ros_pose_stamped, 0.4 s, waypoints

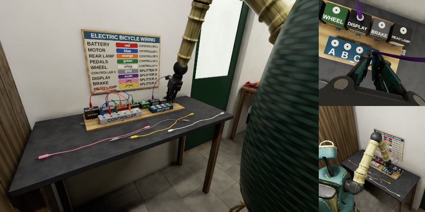R 686 -431 92, 33 -11 -94, -37 -93 -2, 11. Base. Camera 194 378 408, 54 -75 -37, -80 -59 3
pose: {position: {x: 0.6860, y: -0.4307, z: 0.0918}, orientation: {x: 0.966, y: -0.189, z: 0.175, w: 0.024}}
gripper: {position: 0.0115}
base: {forward: 0.0000, left: 0.0000, turn_left: 0.000}

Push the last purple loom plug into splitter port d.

pose: {position: {x: 0.6864, y: -0.4272, z: 0.0835}, orientation: {x: 0.964, y: -0.187, z: 0.185, w: 0.035}}
gripper: {position: 0.0000}
base: {forward: 0.0001, left: 0.0000, turn_left: 0.000}
